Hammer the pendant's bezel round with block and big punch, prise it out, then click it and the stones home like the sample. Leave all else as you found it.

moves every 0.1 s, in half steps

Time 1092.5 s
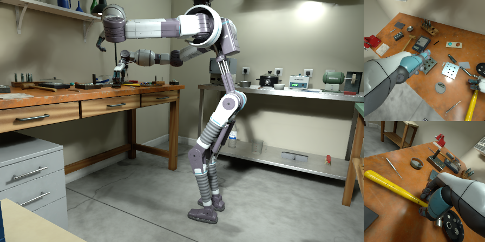C512 R374539777500600500463500407034t521531653i534584655m509588654e490484808 L376475708523592532580464547000t584382598i533399629m507395638e413457600

Rt500496501
Rm500498500
Rt500501500
hold
R500502500
hold
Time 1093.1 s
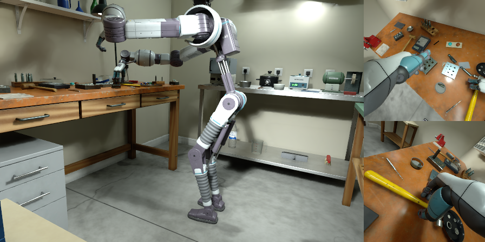C512 R374539777500600500462500407040t521528653i534588655m509589654e490484808 L376475708523592532580464547000t584382598i533399629m507395638e413457600

hold
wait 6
R496496502
R492492502
R490490503
R490490503
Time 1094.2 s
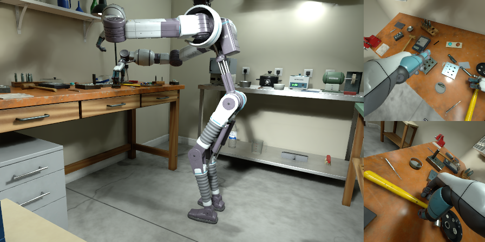C512 R373538777500600500462500407040t521528653i534588655m509589654e489483807 L376475708523592532580464547000t584382598i533399629m507395638e413457600

R493490504
R495492503
R496496502
hold
hold
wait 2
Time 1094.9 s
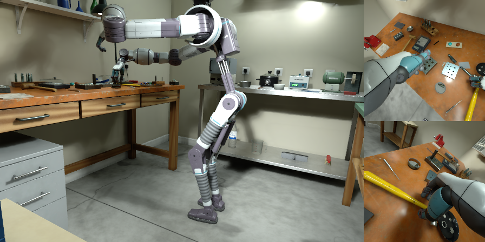C512 R371536778500600500462500407040t521528653i534588655m509589654e488482806 L376475708523592532580464547000t584382598i533399629m507395638e413457600

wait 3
R498502501
R495502503
R493502504
R491502505498498501500
R491504505
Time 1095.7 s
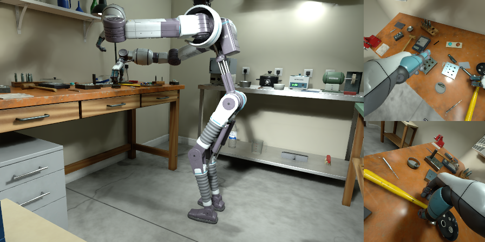C512 R370537779500600499463499407040t521528653i534588655m509589654e486482805 L376475708523592532580464547000t584382598i533399629m507395638e413457600

R493506504
R495508503
R498508501
R500508500
R500506500
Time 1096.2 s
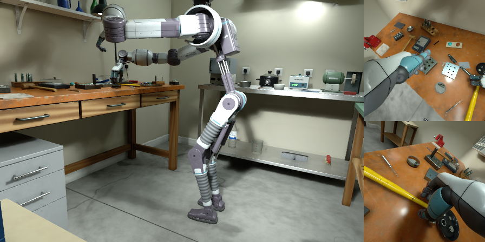C512 R369539779500600499463499407040t521528653i534588655m509589654e485482803 L376475708523592532580464547000t584382598i533399629m507395638e413457600

R500506500
R500506500
R500506500
R500506500
R500506500
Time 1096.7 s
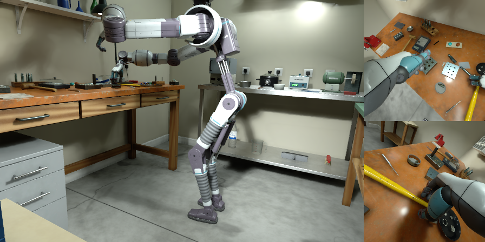C512 R369540779500600500463500407040t521528653i534588655m509589654e485482803 L376475707523592532580464547000t584382598i533399629m507395638e413457600

R500500500
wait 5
Ri500499500
Rt500504500i500495500m500497501
Rt500505500i500494500m500496501
Rt500505500i500494500m500495500
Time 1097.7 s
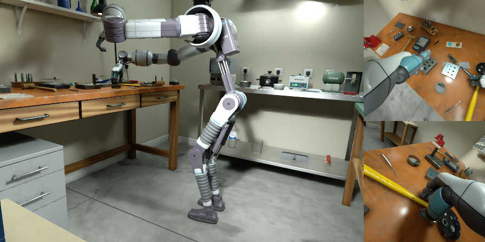C512 R369540779500600500463500407034t521531653i534584655m509587655e485482803 L376475708523592532580464547000t584382598i533399629m507395638e413457600

Rt500504500i500494500m500494500
Rt500504500i500494500m500494500
Rt500504500i500494500m500495500
Rt500504500i500494500m500494500
R500500500t500505500i500499500m500494500
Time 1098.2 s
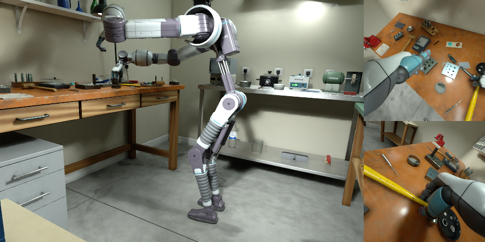C512 R369540779500600500463500407020t522537653i534575655m509578655e485482803 L376475707523592532580464547000t584382598i533399629m507395638e413457600

Rt500505500m500494500
Rt500505500m500494500
Rt500507498i499494498m500496498
R500500500t502519493i498488496m500491494
Rt503531487i497483494m499485491
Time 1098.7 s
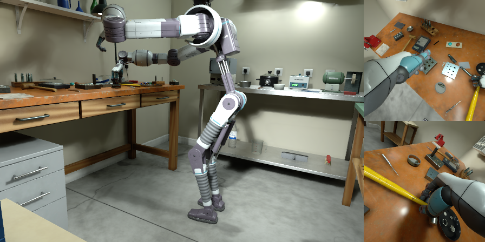C512 R369540779500600500463500407012t522541653i534573654m509573655e485483803 L376475708523592532580464547000t584382598i533399629m507395638e413457600

Rt504533486i497483494m499484492
hold
R500500500
hold
hold
hold
hold
R500502500
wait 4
R500498500
R502494499
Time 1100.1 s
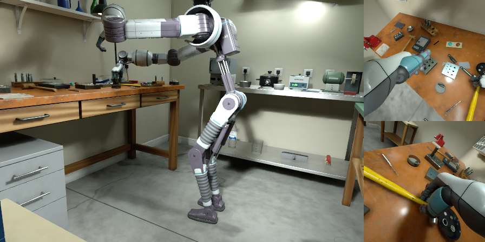C512 R369540779500600499463500407011t522542653i534573655m510573654e485483803 L376475707523592532580464547000t584382598i533399629m507395638e413457600

R504486498
R505476497
R505466497
R508462498
R506470499
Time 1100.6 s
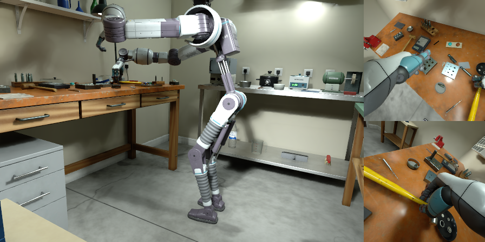C512 R370534778500600500463500407011t522542653i534573655m510573654e487481806 L376475708523592532580464547000t584382598i533399629m507395638e413457600

R504480498
R501490497
hold
hold
hold
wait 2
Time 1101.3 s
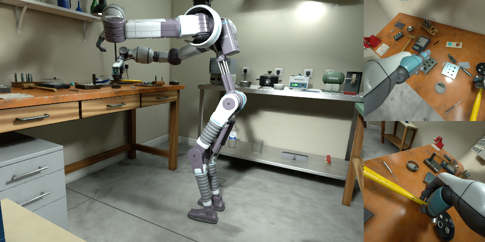C512 R371532778500600499463499407011t522542653i534573655m510573654e487481806 L376475708523592532580464547000t584382598i533399629m507395638e413457600

hold
R500488500
R500476500501500502500
R500460500499502503500
R501450497497504504500m497483492
R501448497492506507500e513490520
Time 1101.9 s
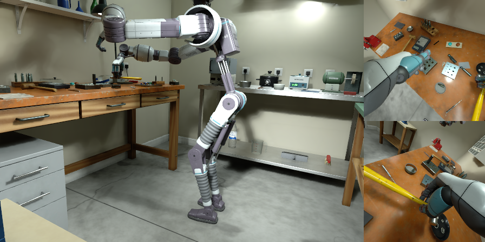C512 R370524778499600499462498408011t522542653i534573655m509573654e488479808 L376475708523592532580464547000t584382598i533399629m507395638e413457600

R500452496487508509500e521500522
R498462492481512515500e531518524
R497472490476516518500e540534524
R497478490474518519500e544542522
R496482489475518521500e545548519
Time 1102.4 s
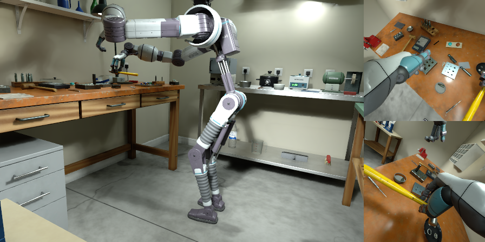C512 R369515775484597482453476415010t522542653i534573655m508572654e496484814 L376475708523592532580464547000t584382598i533399629m507395638e413457600

R496482489475518521500
R499482489474518519500
R496480489475518521500
R498482488475518521500
R498484488475518521500
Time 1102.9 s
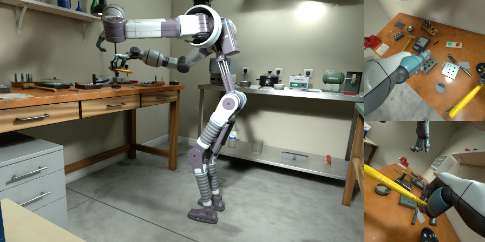C512 R367509771463586465446449433010t522542653i534573655m508572654e508498816 L376475708523592532580464547000t584382598i533399629m507395638e413457600

R497484486475518521500
R497484486473516522500
R497484486473516522500m500485493e531556478
R496484484475518521500 L499502503
R496482484475518521500 L498502508e498486501
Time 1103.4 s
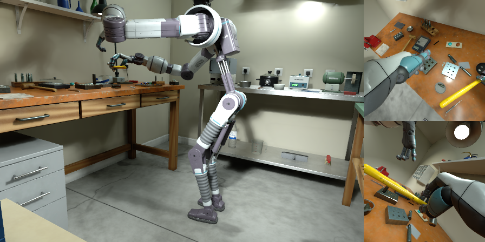C512 R365504767441567454449425457010t522541653i534573655m509572654e517513811 L376475708523592532580464547000t584382598i533399629m507395638e413457600

R496486484474518519500 L494508519e495474507
R496486484474518519500 L489510529e493468513
R496486484475518521500 L484518541e489472526
R496486484477518520500 L481522549e487486539
R494488485478516519500 L484522550
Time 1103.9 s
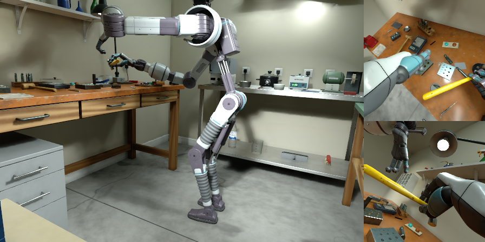C512 R363500763424543452459410485010t522541653i534573655m509572654e522530797 L372479717523592532580464547000t584382598i533399629m507395638e411451606

R495486487482514517500 L486516544
R499492489488510511500 L490510531
R501494493492506507500 L494508517
Rt502533487m499486493 L498504508
R501500497 L499502503
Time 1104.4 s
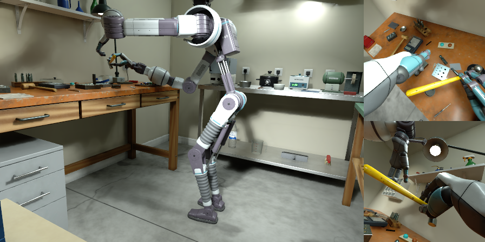C512 R362497761417531454466406498010t522541653i534572655m509571654e522539783 L370482724523592532580464547000t584382598i533399629m507395638e409452614

hold
hold
hold
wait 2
L505510504
L506526511498500501500
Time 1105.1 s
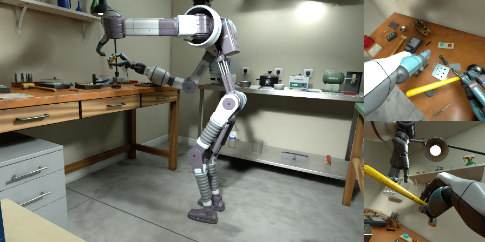C512 R362497761417531454466406498011t522541653i534572654m509571654e521539783 L370483725523592532580464547000t584382598i533399629m507395638e409452614

L511546519497502499500
L513558525497502499500
L517560527497502499500e499520519
L523552529497502499500
L528536526
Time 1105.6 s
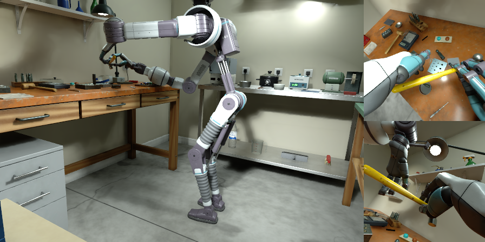C512 R362497761417531454466406498011t522541653i533572654m509571654e521539783 L374497731524593529581464547000t584382598i533399629m507395638e409458619

L531524524
L532512521
L530506518i499506498m500507497
L520502512i500507495m500508494
L511500508t498499500i500508495m500509494
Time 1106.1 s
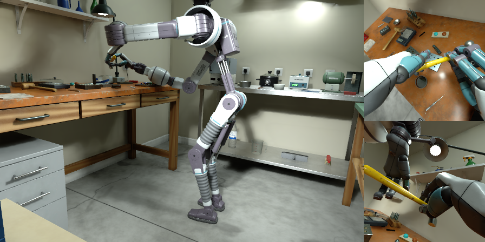C512 R362497761417531454466406498011t522541653i533572654m509571654e521539783 L381501736524593529581465547000t584382598i533404627m507401634e409461622

Lt500500501i500502500m500502500
hold
L500500500t500501500i499507497m500508497
Li499514490m500516489
Rt501533486m499487493 L503502501i500514490m500515489
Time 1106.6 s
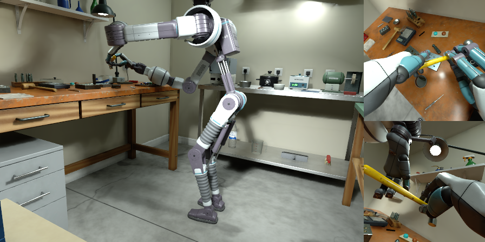C512 R362497761417531454466406498011t522541653i534572654m509571654e521539783 L381501737524593529581465547000t583382598i532415621m507413628e409461623

Li500512489m500513487
L500500500i500502498m500503498
Lt498499500i500503497m500503497
Lt495497499i500503496m500503496
Lt493496499i500503496m500504496
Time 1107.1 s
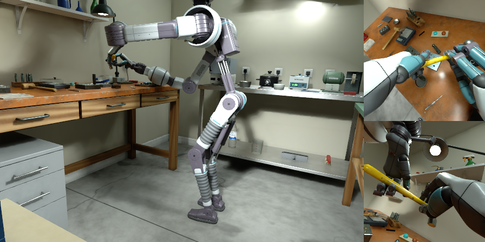C512 R362497761417531454466406498010t522541653i533572654m509571654e521539783 L382502737524593529581464547000t581381598i532426612m507424617e409461623

Lt493497499i500503497m500503497
Lt494498499i500502498m500502498
L500500500i500502497m500502497
L500502500t498499499i500503496m500503496
L500502500i500503496m500503495
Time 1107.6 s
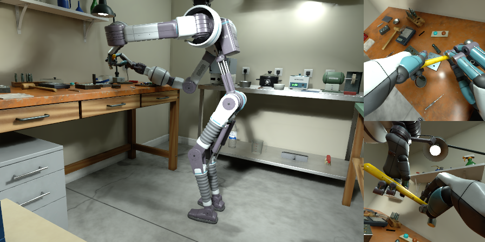C512 R362497761417531454466406498010t522541653i533572654m509571654e522539783 L381502737524593529581464547000t573378597i532429607m507429612e409461623

L499502498t499499500i500503496m500503495
L497504499i500502496m501502496
L497506499t499500500i500502496m500502496
L497508499499500503500i500502496m500502496
L496508497498500508500i500502496m500502495
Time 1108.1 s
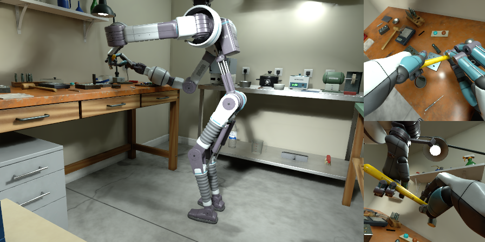C512 R362497761417531454466406498010t522541653i533572654m509571654e522539783 L381504737524593529581465547000t571377596i532433601m507432604e409462623

L494510497495500512500i500502496m500502495
L494510497492500514500i500502496m500502496
L494510497492500514500i500502496m500502496
L491510496491500516500t499500500i500501496m500501496e498488505
L487512493491500516500i500501497
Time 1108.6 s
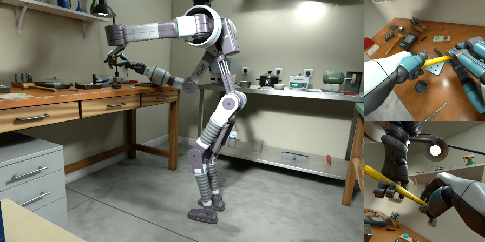C512 R362497761417531454466406498010t522541653i533572654m509571654e521539783 L378507736512597522585479548000t571377596i532437595m507435597e409461624

L487510493492500518500i500501496m500501496
Rt500533486m499488495 L490512494491500516500i500501496m500501495
L491508496492498514500i500501495m500501495
L494504497494498510500t504501501i500500495m500501494
Lt507502501i500500494m500501494
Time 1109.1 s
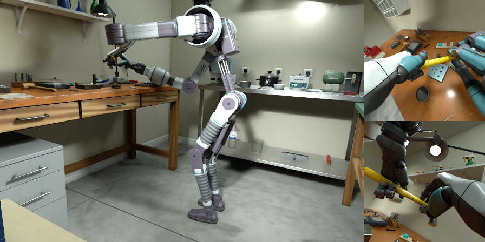C512 R362497761416531454466406498010t521541653i533572654m508571654e521539783 L375509734498599516587494550000t572377596i532441589m507436590e409460625

L499500498t509504502i500501493m500500493
Lt509504502i501500494m500500494
Li501500494m500500494
Rt500526491i498488496m500491496
Rt500509498i499496499m500497499 Li500499495m500499495
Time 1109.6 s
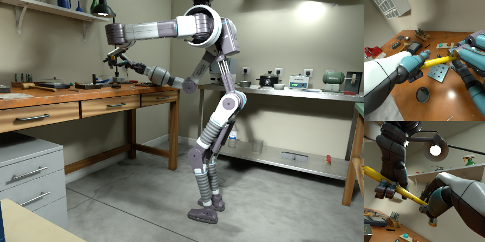C512 R362497761417531454466406498011t522541653i533572655m508572654e522538783 L375509734498599515587495550000t583382598i532443583m507439583e409460626

Rt500499500i500500499m500500499 Li500500494m500499494
R500498500i500501500 Li500500494m500499494
Rt500500499i500501500m500501500 Li500499494m500499494
R500498500498500501500i500501500m500502500 Li500499494m500499494
Rt500499500i500503500m500504501 Li500499494m500499494
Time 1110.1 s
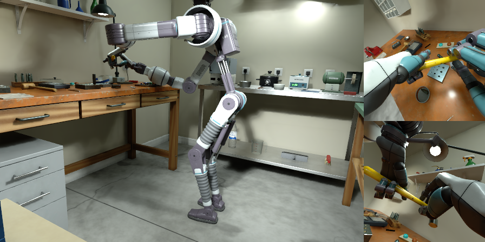C512 R362497761417531454466406498016t522537653i533574655m509573654e522539783 L375509734498599515586494550000t584382598i532445580m507442578e409460626

R499500498t499496500i500507500m500508500 Li500499494m500498494
Rt499495500i500507500m500508500 Li501499494m500498494
Ri500505500 Li501499494m500498494
Rt501500500 Lm500498495
Rt500502500 Li500499495m500499496
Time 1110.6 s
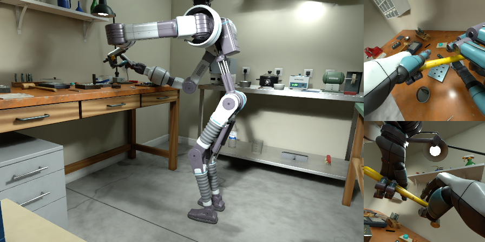C512 R362497761416530454467406499029t521532653i533582655m509582654e521539782 L375509734498599514587494550000t584382598i532447577m507443574e408460626

Lm500499496
Rt500501500
Lm500498496
R500502500 Li500499495
hold
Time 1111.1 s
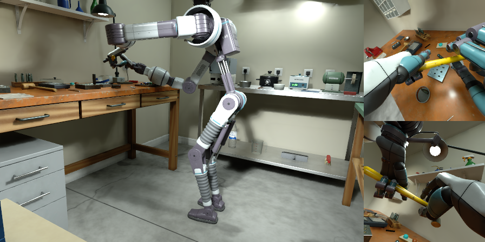C512 R362497761416530454467406499028t521534653i533582655m509582654e521539782 L375509734498599514587494550000t584382598i532448576m507444573e408460626

hold
R503498501 Lm501498496
hold
R505498502
R510496506 Lm500498496
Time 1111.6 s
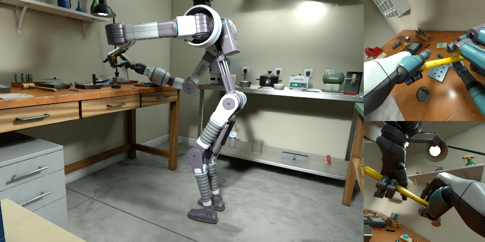C512 R362497761416530454467406499028t521534653i533582655m509582654e522539783 L375509734498599514587494550000t584382598i532448576m507444572e408460626

R518492508
R532488517
R543484524t500498500i500502500m500502500 L501498497
R552482537t500495500i500506500m500506500e547496545 L498498483503502505500
R557484551500500500500t500491500i500509500m500509500 L493496467504504507500
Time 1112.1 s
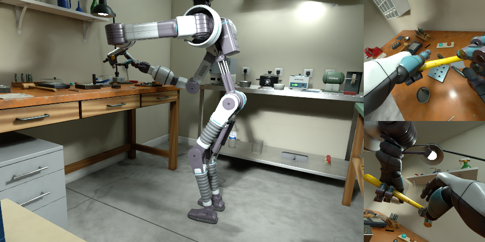C512 R371494767416530454466406499032t521532653i533584655m509584654e530539790 L374509733497599514587495549000t584382598i532448576m507445572e409460625

R555488559t500490500i500510500m500510500 L487496443503504510500i501498498m500498499
R547494556500498496500t500489500i500510500m500510500 L481498424505506513500e514494413
R531502540500498488500i500507500m500507500 L476500406504508516500i500498497m500498498e522490390
R514506517502498483500 L475500397504510516500i500498498m500498498e530492381
R497514486503496476500 L476498394505510518500i500498497e538494379
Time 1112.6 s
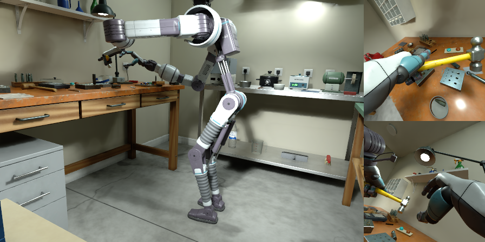C512 R382493779419537454459409498059t521519653i533597655m509598654e541533805 L369509711487598515590505543000t584382598i532448577m507444573e413458601

R485520460503496469500 L476502394505508518500e545494382
R482518455503498469500e488378607 L478500405504508516500m500498497
R486520458502498471500e477390579 L480500418505508513500i501498494m500498493
R486522453502496471500e467426543 L482500421505506513500
R481518449503496469500e454464507 L479498411504508516500
